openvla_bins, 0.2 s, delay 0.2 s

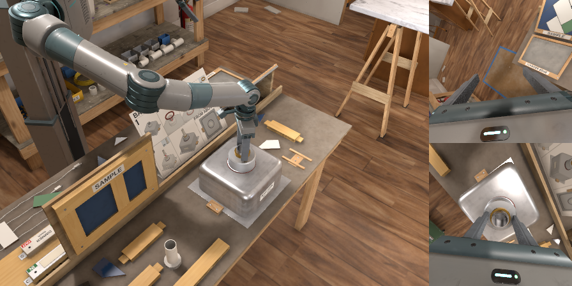R 102 26 1386, 0 72 70, -15 -69 71, 68. L -90 -664 1867, 49 38 79, -3 91 -42, 128. Base. Camera 1979, 0 -72 -70

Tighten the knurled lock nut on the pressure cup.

127 128 128 127 184 182 92 128 128 128 128 128 128 254 128 128 128
